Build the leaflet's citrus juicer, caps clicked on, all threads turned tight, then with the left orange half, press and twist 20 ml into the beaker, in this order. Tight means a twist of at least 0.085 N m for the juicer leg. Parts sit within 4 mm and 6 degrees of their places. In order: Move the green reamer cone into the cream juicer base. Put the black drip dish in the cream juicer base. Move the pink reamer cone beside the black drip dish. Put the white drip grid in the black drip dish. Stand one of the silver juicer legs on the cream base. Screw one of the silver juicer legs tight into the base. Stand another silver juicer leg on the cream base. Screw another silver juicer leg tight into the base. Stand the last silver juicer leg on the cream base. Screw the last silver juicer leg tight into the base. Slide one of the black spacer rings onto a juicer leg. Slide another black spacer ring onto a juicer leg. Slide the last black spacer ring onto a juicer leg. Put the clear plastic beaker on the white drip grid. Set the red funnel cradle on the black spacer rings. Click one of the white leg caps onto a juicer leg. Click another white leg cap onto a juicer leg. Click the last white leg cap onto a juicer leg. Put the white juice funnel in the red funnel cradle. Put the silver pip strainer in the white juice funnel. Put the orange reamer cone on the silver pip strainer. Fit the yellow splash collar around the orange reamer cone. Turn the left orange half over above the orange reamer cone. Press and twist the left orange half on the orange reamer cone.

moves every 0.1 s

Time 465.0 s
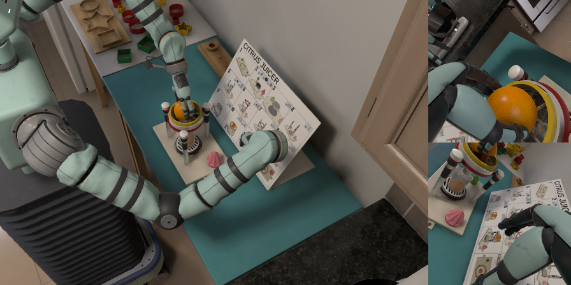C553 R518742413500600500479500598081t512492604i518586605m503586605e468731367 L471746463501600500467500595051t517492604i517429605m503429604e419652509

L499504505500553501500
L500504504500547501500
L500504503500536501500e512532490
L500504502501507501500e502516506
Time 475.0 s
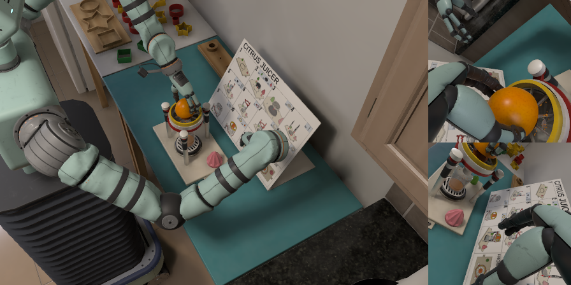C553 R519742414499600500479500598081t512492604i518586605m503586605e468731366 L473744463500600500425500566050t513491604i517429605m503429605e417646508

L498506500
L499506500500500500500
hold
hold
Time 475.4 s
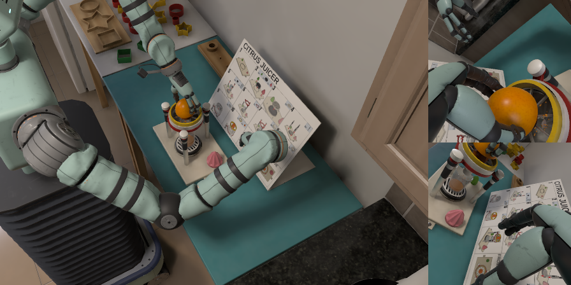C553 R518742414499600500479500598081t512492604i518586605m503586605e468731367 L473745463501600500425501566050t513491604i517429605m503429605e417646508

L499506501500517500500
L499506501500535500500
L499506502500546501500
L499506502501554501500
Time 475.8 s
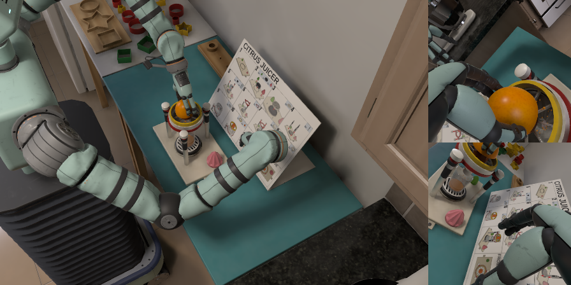C553 R518742413500600500479500598081t512492604i518586605m503586605e468731367 L473745463501600500460500592049t515491605i517429605m502429605e418652512

L499506502501557500500
L500506503500556501500
L500505502500550501500
L500505501501538500500e513532479
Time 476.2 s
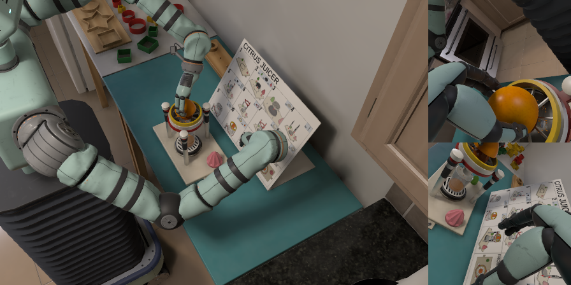C553 R519742413500600500479500598081t512492604i518586605m503586605e468731367 L473745464501600500539500592049t516491605i517429605m502429605e425665505

L499505501501507500500e504516501
L499506501500476500500e494495520
L498506501500457500500
L498505501500447500500
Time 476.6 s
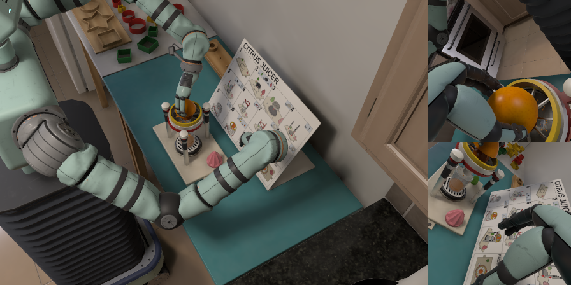C553 R518742414499600500479500598081t512492604i518586605m503586605e468731367 L472745463501600501518499598049t515491604i518429605m503429604e423663511

L499505500499444500500
L500505500499443500500
L500505500499442500500
L499505500499444500500
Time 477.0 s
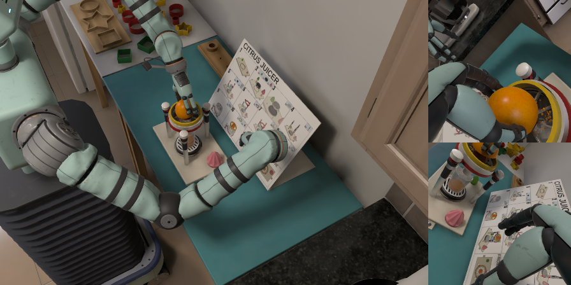C553 R518742414499600500479500598081t512492604i518586605m503586605e468731367 L473745463501600500438500578049t514491604i518429605m503429604e417649511

L499505501499450500500
L499505502500462500500
L499505503501492500500
L498505503501524500500
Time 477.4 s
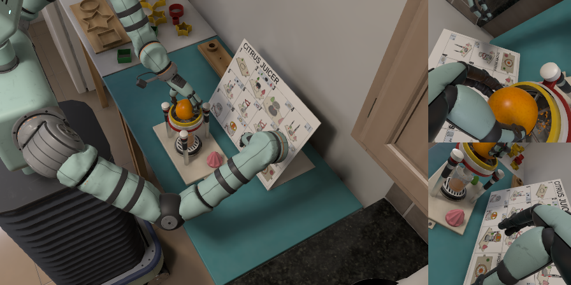C553 R519742413499600500479500598081t512492604i518586605m503586605e468731367 L473745462501600500409501541049t515491604i517429605m503429604e417642500

L498505503500544501500
L499505504500553501500
L499505504500556500500
L500504504500557500500
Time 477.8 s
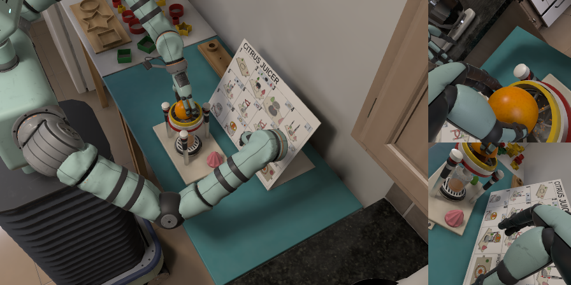C553 R518742414500600500479500598081t512492604i518586605m503586605e468731367 L472745463501600500460500592049t517491604i517429605m502429604e418654514

L501505503500557500500
L501505502501556501500
L501505502501549501500
L501505501500537501500
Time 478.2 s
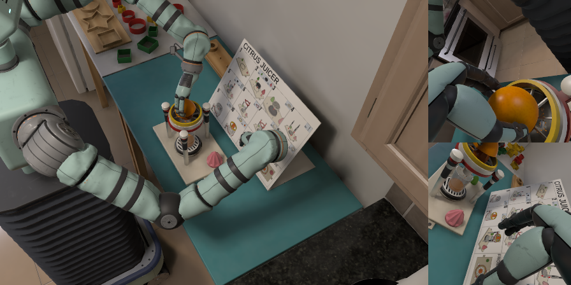C553 R518742414500600500479500598081t512492604i518586605m503586605e468731367 L472745464501600500539499592049t517491604i517429605m502429604e425668508

L500505501500507500500
L499505501500476500500
L499505501500457500500
L499505500500447500500e485475523
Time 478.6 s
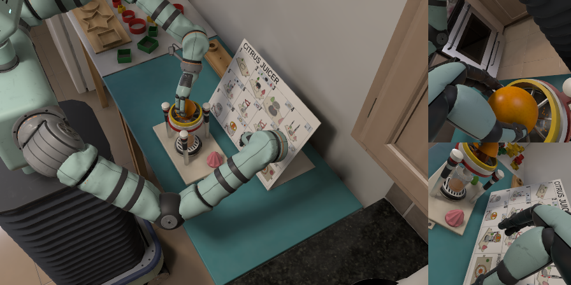C553 R518742414500600500479500598081t512492604i518586605m503586605e468731367 L472745463501600500518499598049t516491604i518429605m503429604e422665512

L499505500499443500500e487470511
L500504500499443500500e490470499
L500504500499443500500
L500504500499444500500
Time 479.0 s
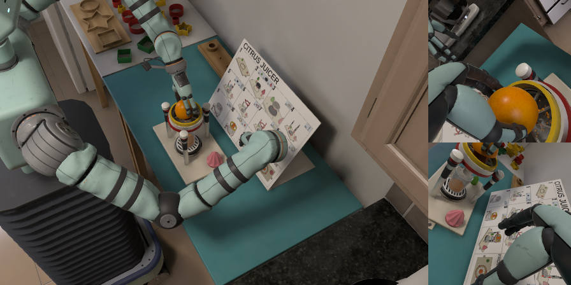C553 R518742413499600500479500598081t512492604i518586605m503586605e468731367 L472745463501600500438501578049t516491604i518429605m503429604e417650512

L500505502500450500500t502466491
L499505503500462500500
L498504503500492500500
L498504503501524500500
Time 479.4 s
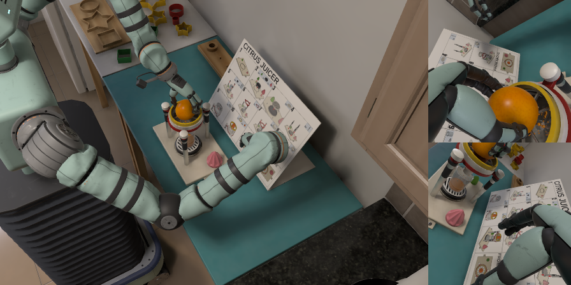C553 R519742413499600500479500598081t512492604i518586605m503586605e468731367 L473745462501600500409501541049t517491604i517429605m502429604e417642500

L498504504500544500500
L499504504500553501500
L499504504501556500500
L500504503501557500500
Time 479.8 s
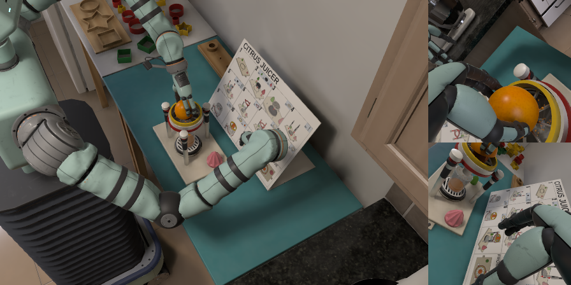C553 R518742414500600500479500598081t512492604i518586605m503586605e468731367 L472745463501600501460500592049t519490604i517429605m502429604e418654515

L501504503500557501500
L501504503500556501500
L501504502500549501500t497466491
L500504501500537501500
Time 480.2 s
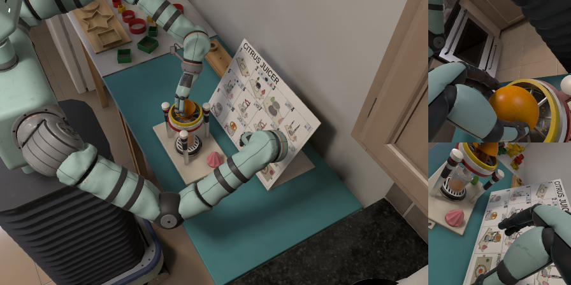C553 R519742414500600500479500598081t512492604i518586605m503586605e468731367 L473745464501600500539500592049t520491604i517429605m502430604e424668508

L500504500500507500500
L499504500501476500500
L498504501500457500500
L499504501500447500500e484475525
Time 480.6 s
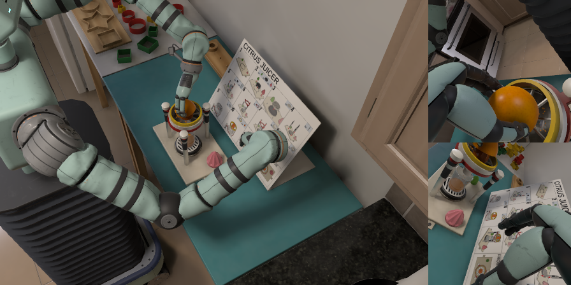C553 R518742414500600500479500598081t512492604i518586605m503586605e468731367 L472745463501600500518499598049t518491604i518429605m502429604e422666513

L500504500499444500500e485468512
L500504500499443500500e489466497
L500503500499443500500
L500503500499444500500
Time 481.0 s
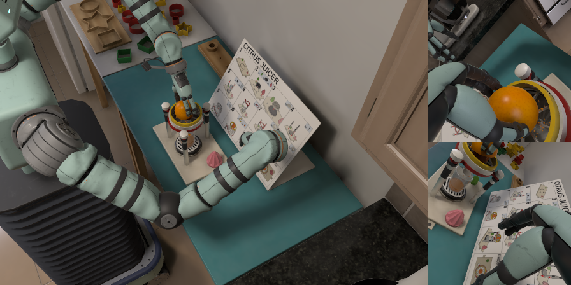C553 R518742413499600500479500598081t512492604i518586605m503586605e468731367 L472745463501600500438501578049t518491604i518429605m503429604e417650512

L500504502500450500500
L500504503501461500500
L499503503501492500500t500466491
L498503504500523500500
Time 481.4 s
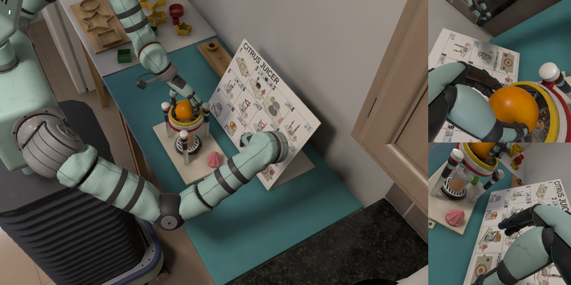C553 R519742413499600500479500598081t512492604i518586605m503586605e468731367 L473745462501600501409500541049t518491604i517429605m502429604e417642499

L499504505500538500500
L499503505500538500500
L499503504500523500500
L500503503500508500500
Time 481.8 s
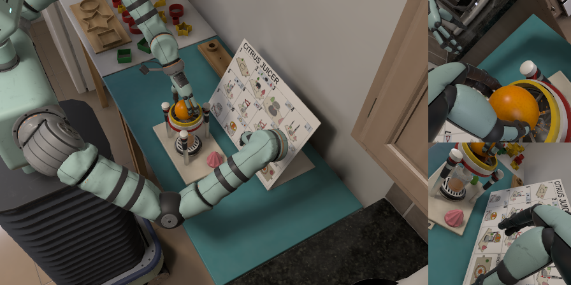C553 R519742414500600500479500598081t512492604i518586605m503586605e468731367 L472745463501600500437500578049t521490604i517429605m502430604e417649512

hold
hold
L500504503500516501500
L501505503500533501500e506530516
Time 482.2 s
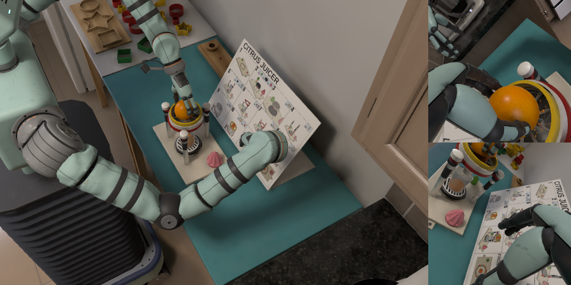C553 R518742413500600500479500598081t512492604i518586605m503586605e468731367 L472745463501600501446500584049t521490604i517429605m502430604e417652513

L501506504500543500500
L501505504500549500500
L502505503501552500500
L502505502501552500500
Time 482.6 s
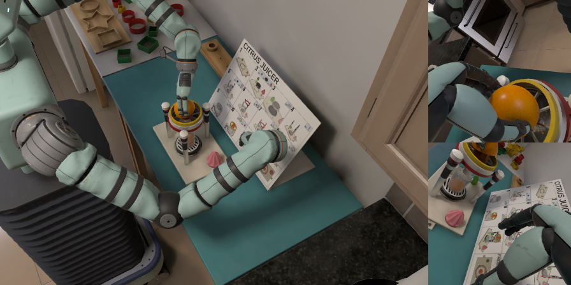C553 R518742414500600500479500598081t512492604i518586605m503586605e468731367 L472745464501600500514500599049t522490604i517429605m502430604e422665514

L502505502501547501500
L502505501500535501500
L501505501500506500500
L500505501501477500500
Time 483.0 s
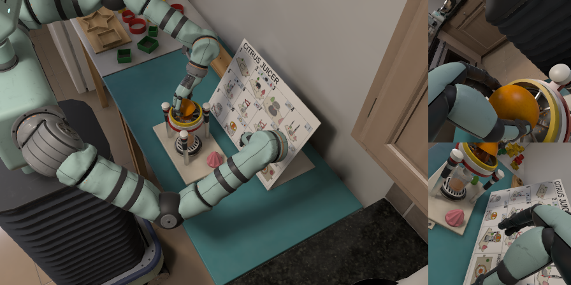C553 R519742413500600500479500598081t512492604i518586605m503586605e468731367 L473745464501600499555500583049t522490604i517429605m502430604e426672505

L500505501501459500500
Re500501500 L500505501500450500500e485478530
L501505501500447499500
L502504501500446500500
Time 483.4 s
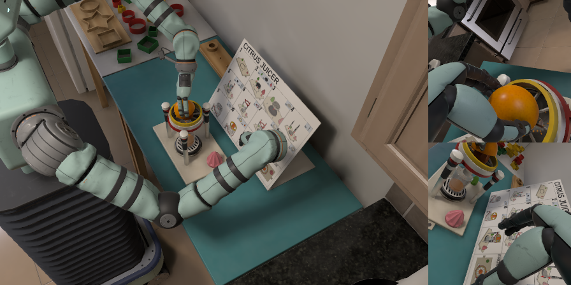C553 R518742414500600500479500598081t512492604i518586605m503586605e468731367 L472746463501600501490499599049t521490604i518429605m503429604e420662516

L502504501499446500500t495466491
L502504502499447500500
L502504503499452500500
L501504504500464499500
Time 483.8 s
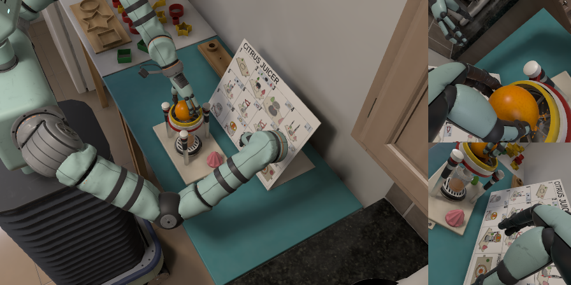C553 R518742413499600500479500598081t512492604i518586605m503586605e468731367 L473746462500600499423500564049t521490604i518429605m503429604e417647507

L500504504501493499500
L500504504501523500500
L500504505500541501500
L501504506500550500500
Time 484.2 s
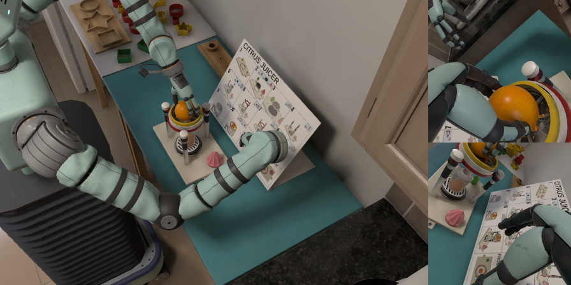C553 R518742413500600500479500598081t512492604i518586605m503586605e468731367 L472746462500600500438500579049t520490604i517429605m502429604e417651512

L501504506500553500500
L502504505500553500500
L502505503501554500500
L502505503501553500500
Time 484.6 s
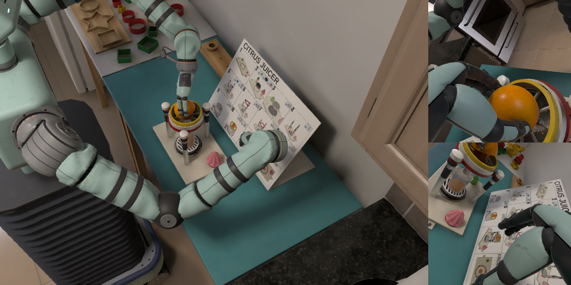C553 R518742414500600500479500598081t512492604i518586605m503586605e468731367 L472745464501600500514500599049t521490604i517429605m502429604e422666515

L502505502500546500500
L502505501500535500500
L502504501501507500500
L501505500501478500500
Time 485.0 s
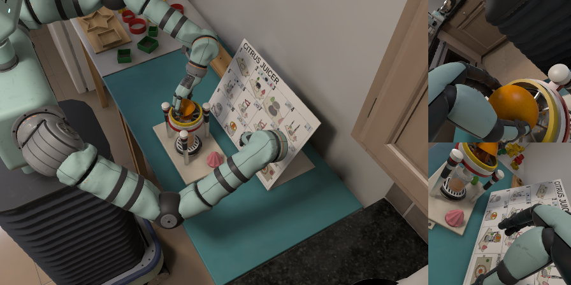C553 R518742414500600500479500598081t512492604i518586605m503586605e468731367 L473745464501600499555500583049t521490604i518428605m503429604e426673505

L500505501501461500500e490486528
L501505501500452500500e486478529
L502504501500448500500
L502504501500447500500
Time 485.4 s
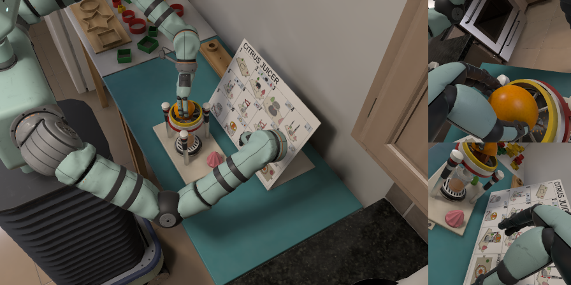C553 R518742414500600500479500598081t512492604i518586605m503586605e467731367 L472745463501600501492499600049t519490604i518429605m503429604e420663517

L503504501499447500500
L503504501499448500500
L502504502500454500500
L502504504500463499500
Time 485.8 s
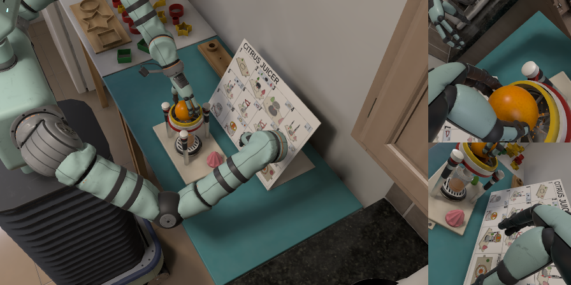C553 R518742413499600500479500598081t512492604i518586605m503586605e467731367 L472745462500600500426500568049t519490604i518429605m503429604e418648508

L501504505500478499500
hold
L501505505500498500500t498467491
hold
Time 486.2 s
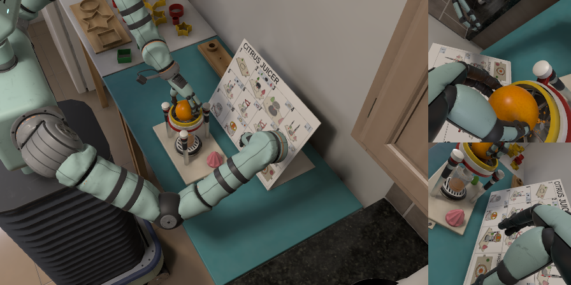C553 R518742413500600500479500598081t512492604i518586605m503586605e468731367 L473745462501600500415501552049t520490604i518429605m503429604e418644503

Lt496466491
L500504504
L499502502
L499499500
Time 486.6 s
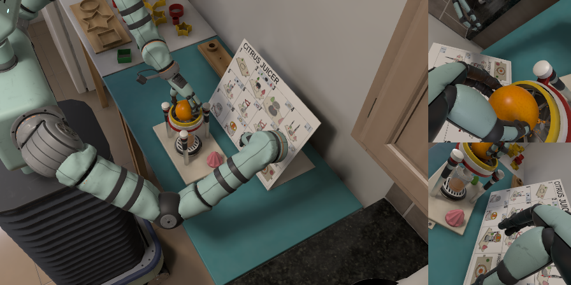C553 R519742413499600500479500598081t512492604i518586605m503586605e468731368 L473745462501600500414501552049t520490604i518429605m503429604e417644502

L498499501
L496500501
L496500501
L496500502t500467491
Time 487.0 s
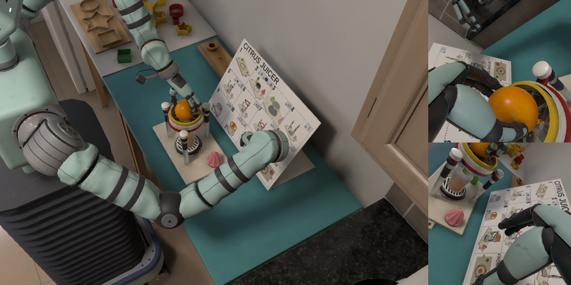C553 R519742414499600500479500598081t512492604i518586605m503586605e467731367 L472745462501600500414501552049t517490604i518429605m502428605e417643502

hold
hold
hold
L497500501
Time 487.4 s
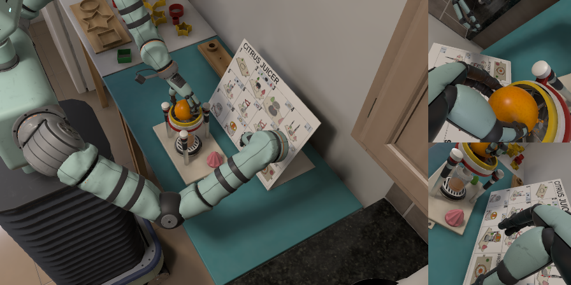C553 R519742414499600500479500598081t512492604i518586605m503586605e467731367 L472745462501600500414501552049t517490604i518429605m502428605e417643502

L496499500
Lt502467491
hold
hold
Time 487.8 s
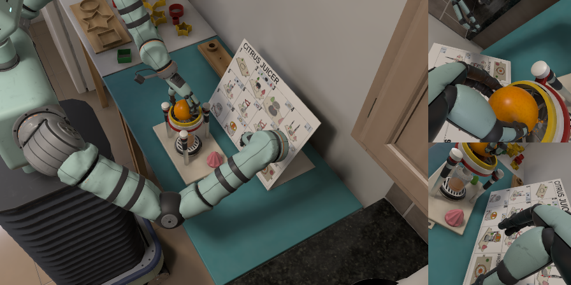C553 R519742414499600500479500598081t512492604i518586605m503586605e467731367 L471745462501600500414501552049t518490604i517429605m502429605e417642502

L498499500
hold
L498499500
hold
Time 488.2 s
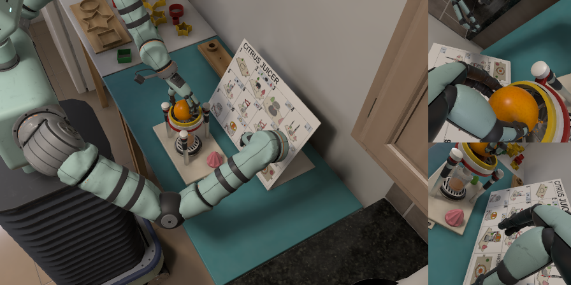C553 R519742414499600500479500598081t512492604i518586605m503586605e467731367 L471745462501600500414501552049t518490604i517429605m502429605e417642502

Lt503467491
hold
Lt502474495i500518498m501509499
Lt499491499i500506500m500503500
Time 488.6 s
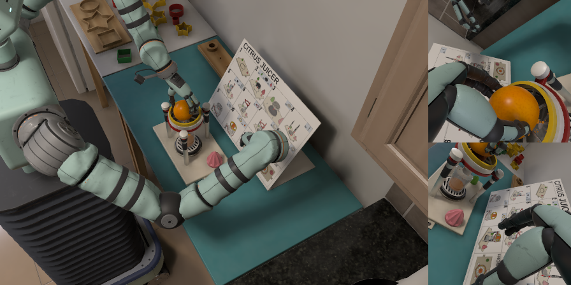C553 R519742414499600500479500598081t512492604i518586605m503586605e467731367 L471745462501600500414501552049t520490604i517429605m502429605e417642502

Lt498500500i500499500m500499500
Lt498501500i500499500m500498500
Lt499501500i500499500m500498500
Lt499501500i500498500m500498500
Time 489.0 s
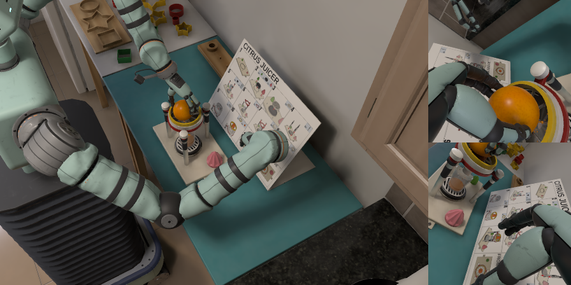C553 R519742414499600500479500598081t512492604i518586605m503586605e467731367 L471745462501600500414501552055t519494604i518426605m502427605e417642502

Lt499505500i500495500m500495500
Lt496512499i500489500m501488500
Lt496514499i500486498m501485500
Lt496510499i500492498m501490500
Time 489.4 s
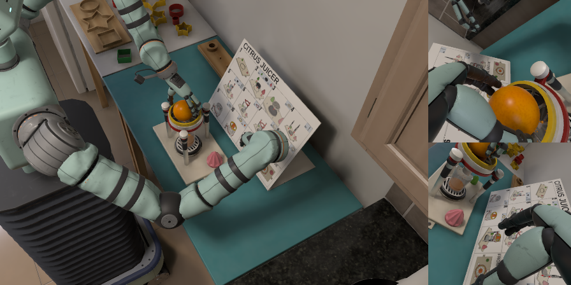C553 R519742414499600500479500598081t512492604i518586605m503586605e467731367 L471745462501600500414501552077t516504604i518414605m502415605e417642502

Li500498500m501497500
Lt498501500i500501501m501502500
L498497500i500502501
L498491500
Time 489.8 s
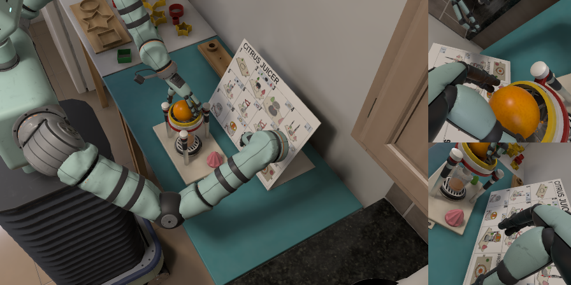C553 R519742414499600500479500598081t512492604i518586605m503586605e467731367 L471745462501600500414501552081t513508604i518413605m503413605e417642502

L498483500
L496477502
L491474503
L480474508
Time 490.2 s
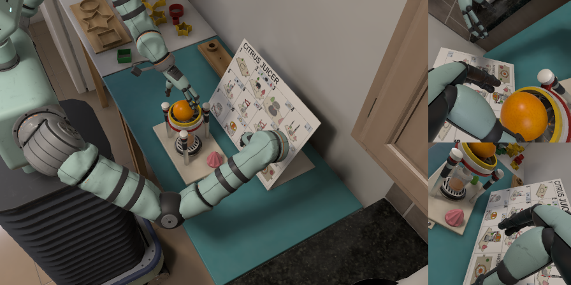C553 R519742414499600500479500598081t512492604i518586605m503586605e467731367 L470736463501600500414501552081t513508604i518414605m504413605e412635502

L468476513
L462478516
L460480516
L461481515
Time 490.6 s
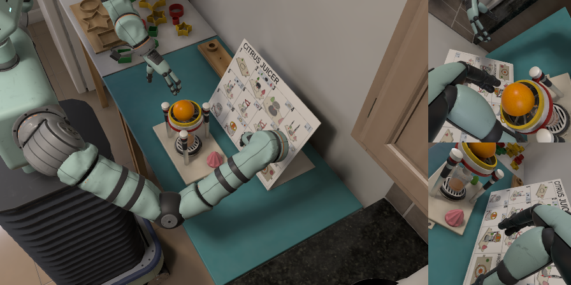C553 R519742414499600500479500598081t512492604i518586605m503586605e467731367 L455727469502600500414502552081t513508604i518414605m504413605e400625509

L463481515
L470485512
L478490508
L489494504
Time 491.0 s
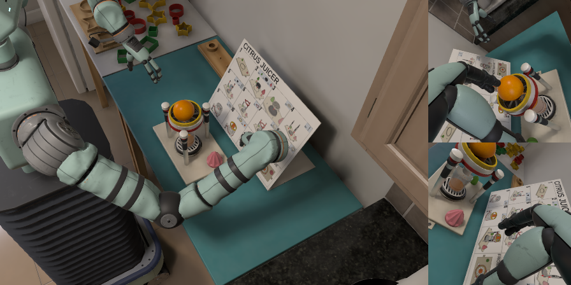C553 R519742414499600500479500598081t512492604i518586605m503586605e467731367 L442720474501600500414501552081t513508604i518414605m504413605e388618514

L496497502
hold
hold
hold
